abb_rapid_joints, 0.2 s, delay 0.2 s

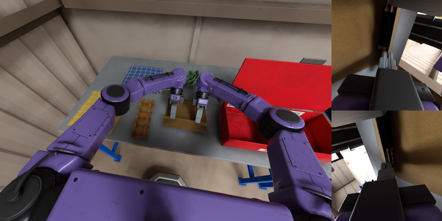R joints 79 21 86 64 -7 -142 13, 456 -113 40, -71 3 -71, 71 -3 -71, 2. L joints 83 1 76 46 -1 -140 7, 462 23 40, -71 3 -71, -71 3 71, 2. Torso joints 747. Base. Head 9 56. Camera 121 11 601, 55 8 -83, 15 -99 0
T_ROB_R: MoveAbsJ [79.4,21.0,85.6,63.7,-7.4,-141.7,13.5], vmax, fine, tool0;
T_ROB_R: g_MoveTo 2.3;
T_ROB_L: MoveAbsJ [83.2,1.5,76.1,45.9,-0.8,-139.8,7.4], vmax, fine, tool0;
T_ROB_L: g_MoveTo 2.4;
Set_torso [746.8];
Set_base [0.0,0.0,0.0];
Set_head [8.7,56.1];

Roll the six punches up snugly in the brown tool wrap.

T_ROB_R: MoveAbsJ [79.6,19.8,84.5,61.3,-5.4,-143.2,13.4], vmax, fine, tool0;
T_ROB_R: g_MoveTo 3.1;
T_ROB_L: MoveAbsJ [82.9,-0.2,75.5,42.8,0.9,-141.7,7.4], vmax, fine, tool0;
T_ROB_L: g_MoveTo 2.9;
Set_head [8.7,55.9];
